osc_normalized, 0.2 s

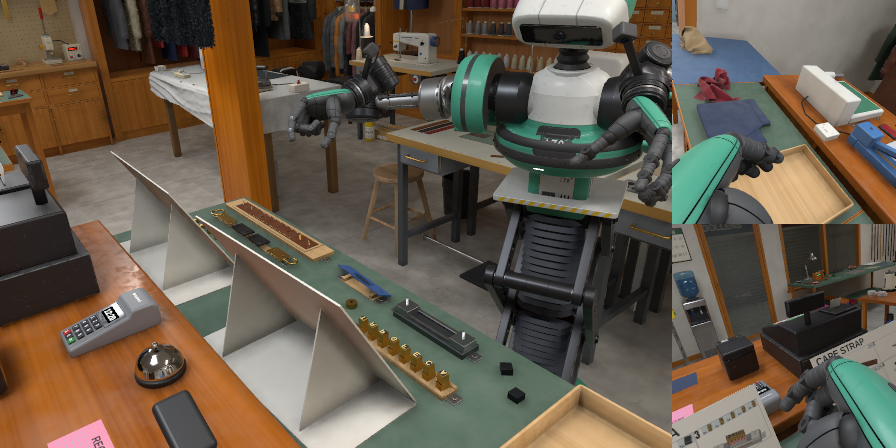R 495 -391 1209, 76 13 -64, 33 -93 19, 33, tips 15 13 124, 15 78 125, 6 44 74, -10 40 66, -22 39 60. L 528 148 1225, 62 -47 -63, -58 -81 4, 96, tips 15 12 123, 21 -106 124, 4 -106 125, -13 -107 122, -28 -104 102. Camera 1339 213 1499, -76 -50 -42, -53 85 -5

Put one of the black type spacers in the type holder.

[-0.038, 0.005, -0.287, -0.013, 0.049, 0.079, 0.54, 0.000, 0.025, 0.001, 0.000, -0.001, 0.000, 0.000, 0.000, 0.000, 0.000, 0.000, 0.000, 0.000, 0.000, 0.000, 0.000, 0.000, 0.000, 0.000, 0.000, 0.000, -1.00, 0.000, 0.000, 0.000, 0.000, 0.000, 0.000, 0.000, 0.000, 0.000, 0.000, 0.000, 0.000, 0.000, 0.000, 0.000]
